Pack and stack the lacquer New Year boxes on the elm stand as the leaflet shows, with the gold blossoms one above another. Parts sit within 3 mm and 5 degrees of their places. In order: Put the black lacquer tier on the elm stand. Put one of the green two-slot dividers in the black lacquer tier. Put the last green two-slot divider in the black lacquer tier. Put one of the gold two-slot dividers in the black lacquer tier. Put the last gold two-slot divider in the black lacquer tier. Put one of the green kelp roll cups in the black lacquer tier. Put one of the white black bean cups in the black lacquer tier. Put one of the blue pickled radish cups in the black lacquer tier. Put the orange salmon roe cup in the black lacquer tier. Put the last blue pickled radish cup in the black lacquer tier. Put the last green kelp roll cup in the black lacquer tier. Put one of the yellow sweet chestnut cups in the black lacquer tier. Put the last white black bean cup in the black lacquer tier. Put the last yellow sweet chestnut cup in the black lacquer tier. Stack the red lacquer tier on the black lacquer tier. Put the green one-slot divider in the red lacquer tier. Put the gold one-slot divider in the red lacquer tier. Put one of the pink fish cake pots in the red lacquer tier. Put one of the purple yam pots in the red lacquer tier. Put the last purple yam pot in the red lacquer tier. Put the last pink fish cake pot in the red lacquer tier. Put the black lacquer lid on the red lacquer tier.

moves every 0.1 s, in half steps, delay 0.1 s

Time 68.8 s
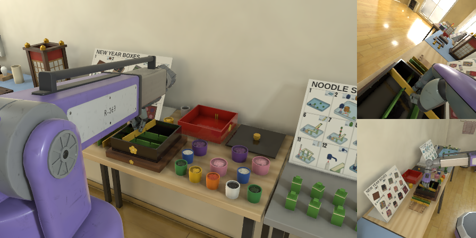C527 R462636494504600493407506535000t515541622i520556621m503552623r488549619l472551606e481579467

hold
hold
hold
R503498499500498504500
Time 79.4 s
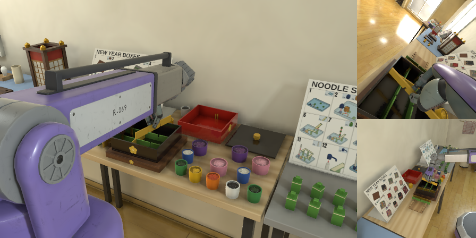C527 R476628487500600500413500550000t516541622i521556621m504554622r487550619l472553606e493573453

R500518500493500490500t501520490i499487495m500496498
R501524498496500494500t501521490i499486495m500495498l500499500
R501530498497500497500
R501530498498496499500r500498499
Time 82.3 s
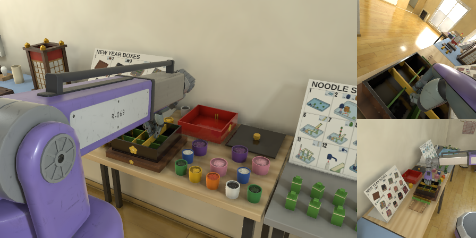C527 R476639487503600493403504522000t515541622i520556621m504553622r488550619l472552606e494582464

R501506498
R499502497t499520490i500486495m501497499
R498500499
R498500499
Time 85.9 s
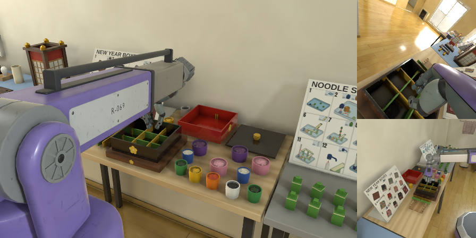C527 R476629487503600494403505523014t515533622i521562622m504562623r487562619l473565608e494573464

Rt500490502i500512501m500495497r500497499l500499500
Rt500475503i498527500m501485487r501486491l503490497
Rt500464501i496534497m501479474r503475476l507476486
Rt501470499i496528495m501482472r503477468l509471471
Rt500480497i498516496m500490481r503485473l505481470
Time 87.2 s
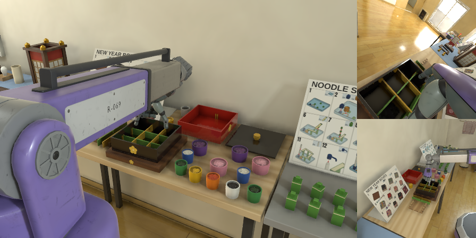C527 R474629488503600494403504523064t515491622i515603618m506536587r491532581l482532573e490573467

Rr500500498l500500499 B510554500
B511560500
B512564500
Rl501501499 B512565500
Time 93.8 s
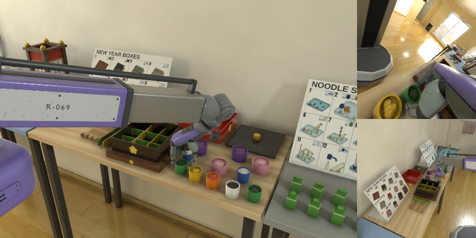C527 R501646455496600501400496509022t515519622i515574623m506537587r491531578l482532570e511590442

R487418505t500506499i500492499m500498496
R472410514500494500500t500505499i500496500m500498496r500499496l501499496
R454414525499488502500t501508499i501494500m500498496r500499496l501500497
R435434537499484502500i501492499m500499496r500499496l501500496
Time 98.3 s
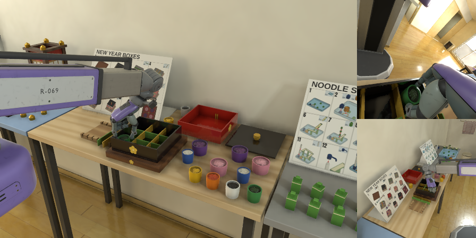C527 R449640485497600499404497470021t515517622i515572623m507533576r492530569l482531561e462584476

R504480500t500498500
R503466499t500499500
R501452498t500501500
R502446501500502500500i500501500m500500501r500500501l500500501
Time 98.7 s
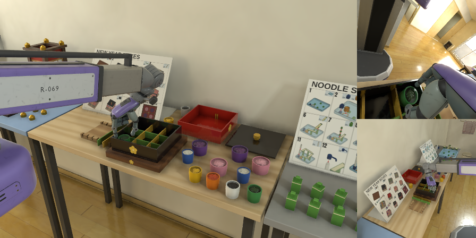C527 R449636485497600499404497471024t515515622i515575623m507533576r492530569l482531561e463581476

R507452508500508500500i500502500m500501504r500500503l500500502
R515466516499516502500i500502500m499502508r499502504l500502504
R521480522499524502500i500502500m499502507r499502505l500501507
R524486529499530502500r500501503l500501503
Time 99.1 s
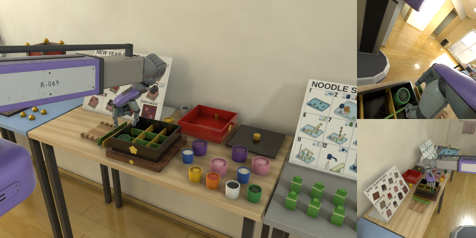C527 R451626487497600499402497478025t515516622i515577623m507534582r492531572l482532564e465573477

R525492531501534503500m500501503r500500503l500501502
R528496530501536503500m500501503r500500502l500501502
R528500530502538501500r500500503l500500504
R528500530502538501500
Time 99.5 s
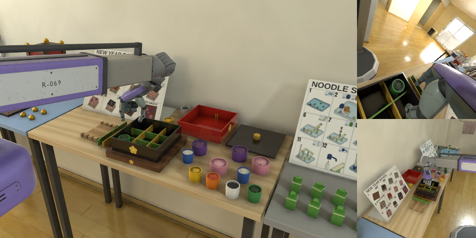C527 R457625494495600499400495503026t515516622i515578623m506536586r492531576l482533568e472572477

R530502531502538501500l500500501
R529502533502538501500l501500501
R529502533502538501500
R531504534502538501500
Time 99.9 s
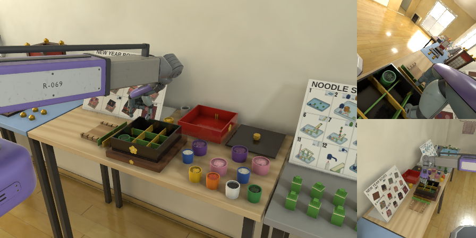C527 R463626501494600501405494530026t515516622i515578623m506536587r492531578l482532570e477573477

R531504534504538502500
R530504535504538502500
R530504535502538501500
R530506535502538501500
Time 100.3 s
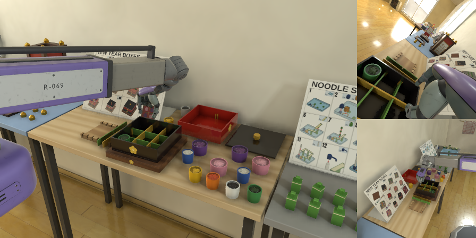C527 R469627509493600503417493555026t515516622i515578623m506536587r492531578l482532570e482574476

R531506538504538500500
R531506538504538500500
R533506539503538499500
R532506541503538499500
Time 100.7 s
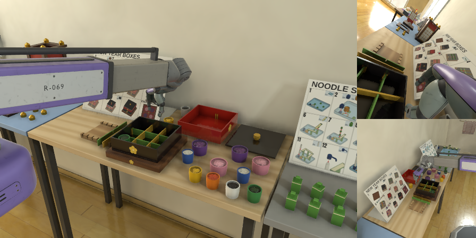C527 R476629518494600506435491575026t515516622i515578623m506536587r492531578l482532570e484576477

R532506541503538499500
R533508543503540499500
R534508546503540499500
R536508547503538499500
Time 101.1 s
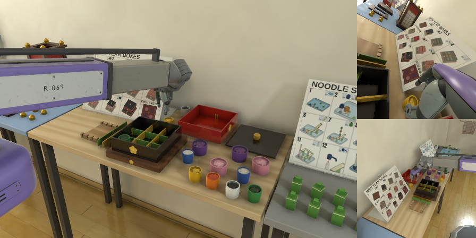C527 R482630526495600508455491589026t515516622i515578623m506536587r492531578l482532570e485578479

R535508549503538499500
R536510551503538499500
R537510554503538497500
R540510557503538497500
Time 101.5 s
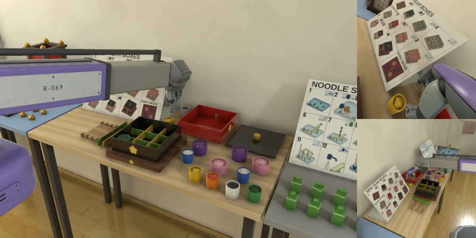C527 R491632538498599510484490598026t515516622i515578623m506536587r492531578l482532570e485580486

R542510563503538497500
R544512568503538497500
R544516573503536497500
R544520573503532497500
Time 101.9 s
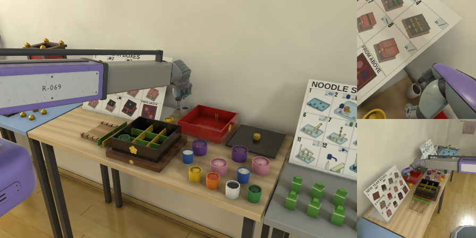C527 R500635552501599512512488599026t515516622i515578623m506536587r492531578l482532570e485583496

R534520557502522496500
R521520536501514498500
R508514517
R502506505
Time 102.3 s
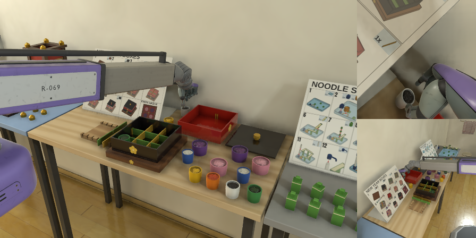C527 R506640562503599512526487596026t515516622i515578623m506536587r492531578l482532570e487587508

hold
hold
R499512497t500499500i500502500
R499526497t500497500i500504500
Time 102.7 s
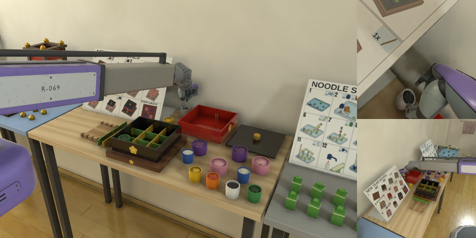C527 R506640563504599513526487596026t515516622i515578623m506536587r492531578l482532570e487588509

R499532497
R498526499
R498516499
hold
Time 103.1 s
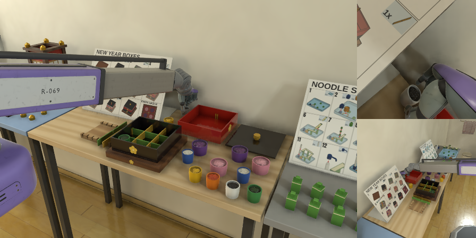C527 R506647563504599512526487596031t515513622i515582623m506536587r492531578l482532570e487594509

R501498498
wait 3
Rt501502500i500494500
Rt501504500i500492500
Rt500504500
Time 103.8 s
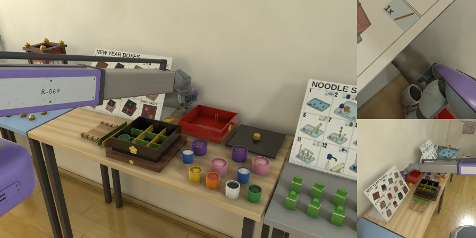C527 R506647563504599512526487596028t515514622i515579623m506536587r492531578l482532570e487594509

Ri500496500
hold
Rt500502500
Rt500502500
Rt500503500
Rt500501500i500501500
Rt500504500i500496500m500500499r500500499
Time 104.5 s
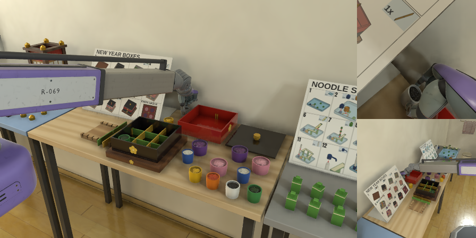C527 R506647563504599512526487596021t515519622i515574623m506536587r492531578l482532570e487594509

Rt501509498i501491499m500499496r500499496l501500497
Rt501512498i501488499m500498496l501499496
R499488497m500498496r500499496l502499496
R499472497t501512497i501488498m500498496r500499496l502499496
R496452489m500498496r500499496l501500496
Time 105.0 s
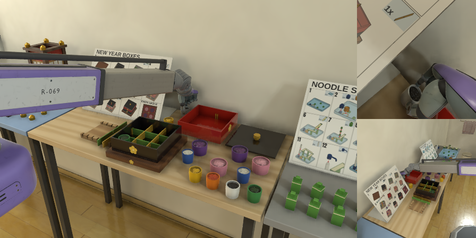C527 R506647563504599512526487596018t515520622i516572623m506534583r492530575l483531566e487594509

R488438477500496500500t501510498i501491499m500499496r500499496l501499496
R474432460500492500500t501511498i501490499m500499496r500499496l501499496
R458440442500488500500t501513497i501488498m500499496r500499496l501500497
R446450430500484500500m500499496r500499496l500500498
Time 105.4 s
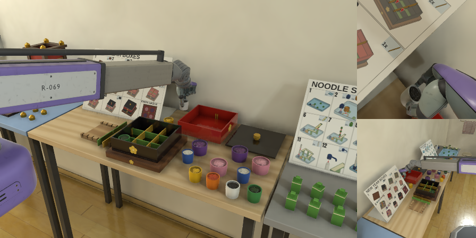C527 R504635559504599513523487596017t515520622i516572623m506533578r492529571l484530561e485584504

R440462423500478500500t501510498i501490499m500499496r500499496l500500498
R438470419500476500500t500511498m500500496r500500496l500501498
R435478420499474502500t500512497i501488498
R433480419499472502500t500510498i501490498m500501498r500500497
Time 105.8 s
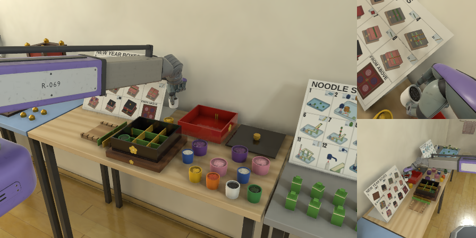C527 R493628546503599513512486598017t515520622i515572623m507532574r492528567l484530558e477577489

R432484421499470502500t501508499i501493499r500500497
R430486422499468502500m500501500r499501498l500500502
R429488424499468502500t501512498i501489499
R432492428499468502500t501513497i501487498l500500501
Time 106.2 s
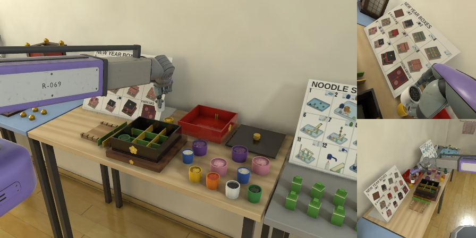C527 R477624528500599514489486598018t515520622i516572623m507533571r492529565l483531557e470573474

R438498433499470502500m500500499r500500498
R453506448499478502500t500510498i501489499l501500500
R469514466499486502500t500509498i501491499
R486514483499492502500
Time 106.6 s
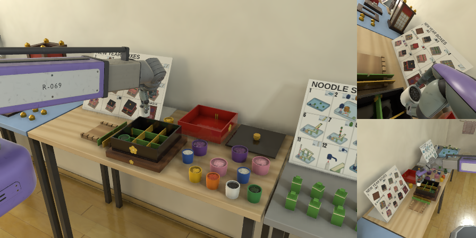C527 R466623515497599514471486595017t515520622i515572623m507533571r492529565l483531557e463573463

R494508493t500507499i500493499m500500501l501500502
Rt500505499i500495499m500500503r500501501l501500503
Rt500504499i500496499m500500505r500501503l500500505
Rt501505499i501496500m500501506r499501504l500500506
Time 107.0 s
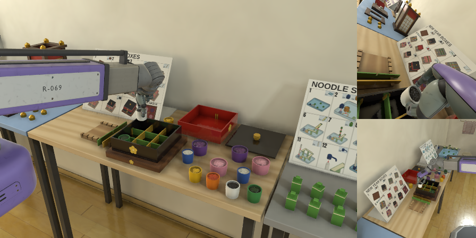C527 R463626512496599513467486593018t515520622i515572623m507533571r492529565l483531557e463574461

Rt501510498i501491499r499500502l500500504
Rt501513497i501487498m500500499r500500498l501500500
R499508497498500499500m500499496r500499496l501500497
R499528497495500498500i501489499
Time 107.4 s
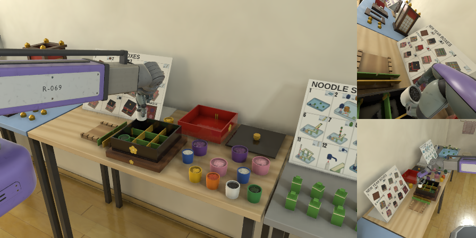C527 R463626512496599513467486593018t515520622i515572623m507533577r492530570l483531562e463574461

R500544500495500498500t501514497i502489499m500500496r500500496l501500498
R500550500495500498500i502488498m500500497r500500496l501500499
R501548498t500510498i501490498l501500499
R499542497t500507499i501493499
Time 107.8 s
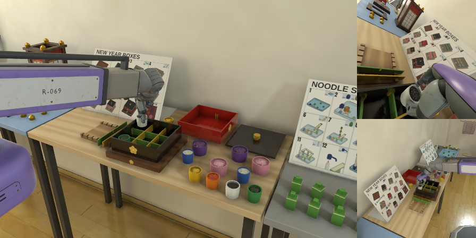C527 R463634512497600509467490594017t515520622i515572623m507533571r492529565l483531558e462580463

R499528497m500500502r499500499l501500502
Rt500511498i501489499
R501500498t501513497i501488498m500500501l501500501
Rt501513497i501487498m500500499
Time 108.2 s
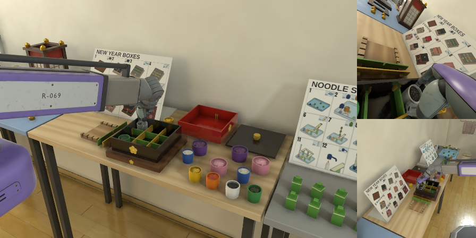C527 R462640512498600509467491594017t515520622i515572623m507533572r492529565l483530558e462585463

Rt501511498i501490499m500500498r500500498
Rt500505499i500495500m500500499r500500499l500501500
R501500498500504500500t500499500i501500500m500500501r500500501l500500501
R500500500500506500500i501500500r500500501l500500501
R500500500500506500500t500499500i500500499
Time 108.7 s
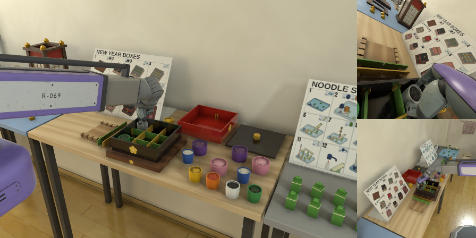C527 R463640512498600509468491594019t515519622i515573623m507532571r492529565l482531558e462585463

R501498498500504500500t500499500i499500500r500500499
R500496496t500499500i499501500
R500488496t500496500i500504500
R501474498t500497500
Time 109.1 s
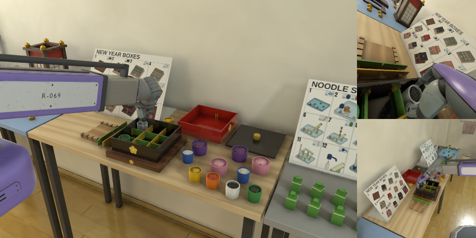C527 R463640512498600509471491595021t514518622i515574623m507533572r492529565l482531558e461585463

R501462498t500499500m500501503r500500502l500500502
R502458496m500502505r500500503l500500506
R513462486m500502505
R530470472498498499500t501501500i500501500m499502508r499500503
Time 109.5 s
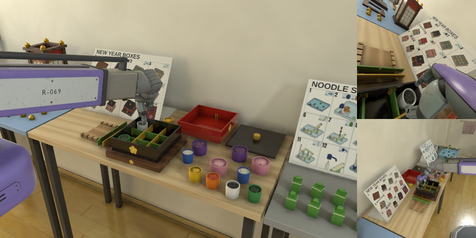C527 R463634512498600509471491595025t514516622i515578623m507533574r492529567l482530560e461580462

R549478454m499501506r499500503l500501502
R566484440496498498500r499501503l501501502
R576488429494500499500m500501503r500501503l501501502
R578492425494502499500m500501503r500501503l500501502
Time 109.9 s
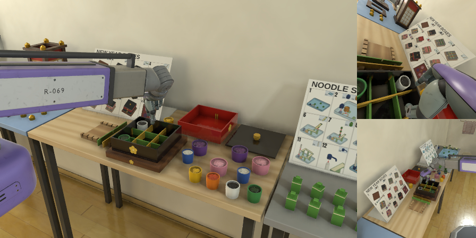C527 R474629502499600507469493595025t515516622i515579623m506535582r491529572l482531564e469575456

R580496424495502498500m500501503r500501503l500501502
R580500424495504498500m500501502r500501503l500501502
R578506425494504499500m500500502r500501503l500501505
R578512425494504499500m500500502
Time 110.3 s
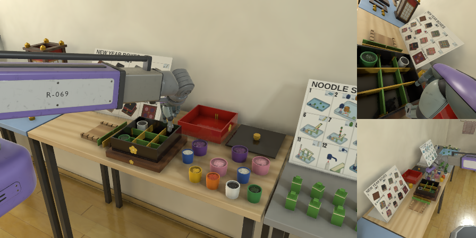C527 R491628486500600504472496596026t515517622i515579623m506536585r492531576l482532567e482574444

R572522432495504498500
R561534442495504498500
R543542458
R523542478
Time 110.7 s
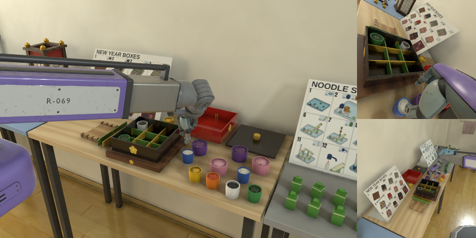C527 R505634473500600500474500597026t515517622i515579623m506536587r492531578l482532570e494577434

R510530492498500499500
R503514497
hold
R498498499
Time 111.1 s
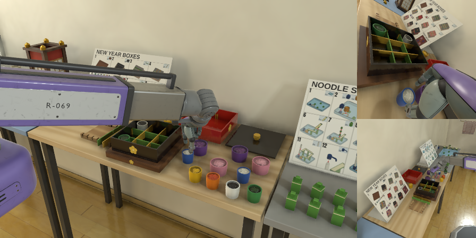C527 R507639471500600500474500597026t515517622i515579623m506536587r492531578l482532570e497583432

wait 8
R498500499
hold
Rt500498500i500503500
R500506500t500496500
R499520502t500497500i500503500
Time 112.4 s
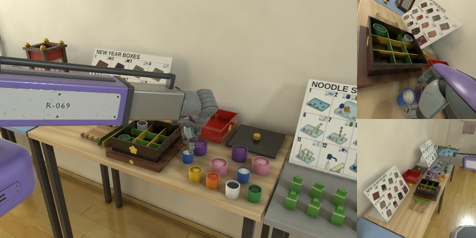C527 R507640471500600499474501597026t515516622i515579623m506536587r492531578l482532570e497583432

R499530502t500498500
R500532500
R498522499
R498510499
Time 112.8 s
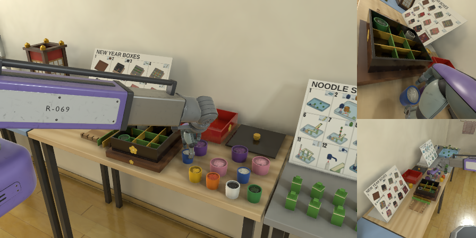C527 R507645471500600499474501597031t515513622i515582623m506536587r492531578l482532570e497587433

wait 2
R501498498i500502500
Rt500504500i500499500
Rt500505500i500496500
Rt500504500i500492500
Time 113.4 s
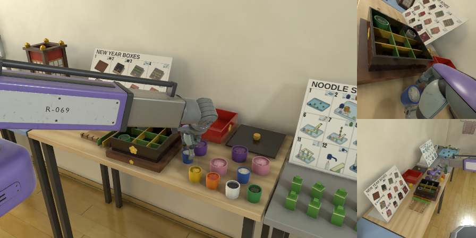C527 R507647471500600499474501597031t515514622i515582623m506536587r492531578l482532570e497589433

Ri500496500
hold
Ri500497500
Rt500501500
Rt500502500
Rt500503500
Ri500496500
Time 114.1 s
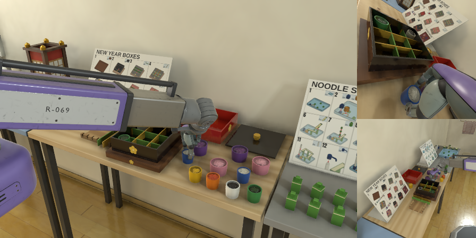C527 R507647471500600499474501597021t515519622i516574623m506536587r492531578l482532570e497589433

Rt500507499i500490499m500499497r500499497l501499498
Rt501511498i501485498m500498496r500499496l501499496
R498486499t501508498i501490499m500498496r500499496l502499496
R498468499t501506498i501495499m500498496r500499496l502499496
R495440502t500504499i500497500m500498496r500499496l501499496
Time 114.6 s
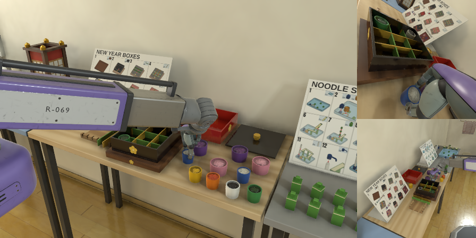C527 R507646471500600499474501597019t515519622i515571623m506535583r492530575l482531567e497588433

R489418506t500503500m500499496r500499496l500500498
R474412514500502500500t500502500i500497500m500500498r500500497l500501500
R455416522500504500500i500497500m500501500r500501500l500501502
R435436532500506500500t500502500i500498500m500501502r500501501l500501503
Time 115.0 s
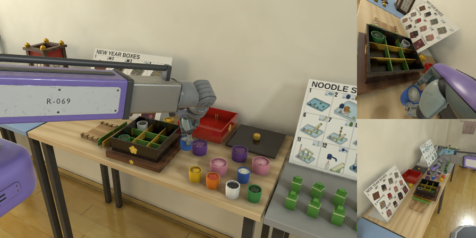C527 R505633472501600499474501597019t515518622i515572623m506533579r492529571l483531563e494575434

R419458543500506500500i500499500m500501503r500501502l500500504
R409476551502508501500t500501500m500501503
R405492551502508501500m500501503r499500502l500500503
R403504550502508501500l500501502
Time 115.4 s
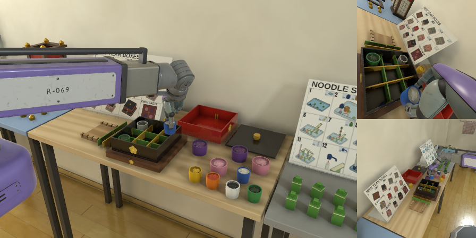C527 R488621481501600499479501598020t515518622i515572623m506534582r492531574l482531566e478567439

R402510552500508500500m500501502l500501502
R405512549500508500500r500500501
R411514547502508501500
R425512539
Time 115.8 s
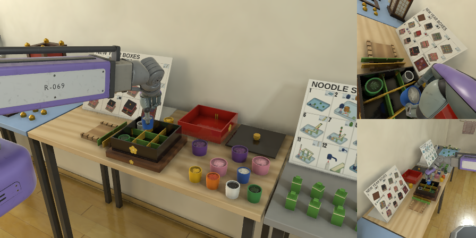C527 R468623492501600498485502599021t515517622i515572623m506535584r491531576l482532568e459568447

R448510527502504501500m500500501l501500501
R469506515
R487502505
R497498501
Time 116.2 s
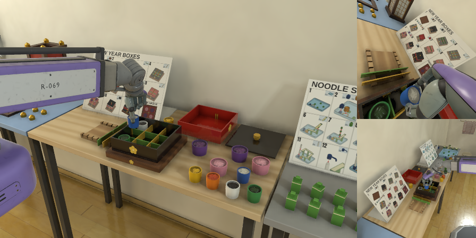C527 R456625499501600499489501599021t515517622i515572623m506536585r491531577l482532569e449570451

hold
hold
R501502498
R500518500
